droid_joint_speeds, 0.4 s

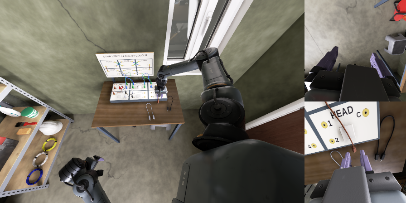R joints 55 85 -92 86 -51 1 160, 322 -603 897, 3 2 -100, -94 -35 -3, 28. L joints 18 -5 -25 90 11 -108 15, 492 63 951, 0 0 -100, 0 -100 0, 94. Torso joints 549. Base. Head -69 57. Camera 185 -65 1669, 20 -50 -84, -93 -36 0

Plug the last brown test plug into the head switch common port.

[0.02, -0.14, 0.03, -0.22, -0.17, 0.18, 0.09, 0.70, 0.00, 0.00, 0.00, 0.00, 0.00, 0.00, 0.00, 0.00, 0.000, 0.000, 0.000, 0.000, 0.00, 0.00]
